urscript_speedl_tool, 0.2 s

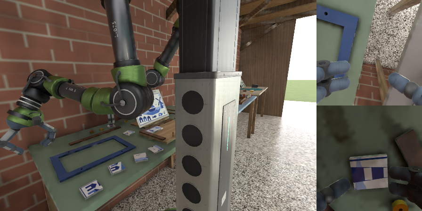R -359 335 998, 1 100 0, 40 0 -92, 48, tips 0 -33 130, 12 32 131, -12 32 131. L -439 235 449, 0 100 0, -56 0 -83, 48, tips 0 33 130, 12 -32 130, -12 -32 130. Base. Camera 358, -1 21 98, 100 3 0

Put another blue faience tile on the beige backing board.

speedl(in_tool([-0.004, 0.005, 0.060, 0.00, 0.00, 0.00]), a=5) # right
rq_move(158) # right
set_thumb([0.000, 0.000, 0.000]) # right
set_index([0.000, 0.000, 0.000]) # right
set_middle([0.000, 0.000, 0.000]) # right
speedl(in_tool([0.000, 0.000, 0.000, 0.00, 0.00, 0.00]), a=5) # left
rq_move(158) # left
set_thumb([0.000, 0.000, 0.000]) # left
set_index([0.000, 0.000, 0.000]) # left
set_middle([0.000, 0.000, 0.000]) # left
set_base([0.000, 0.000, 0.00])
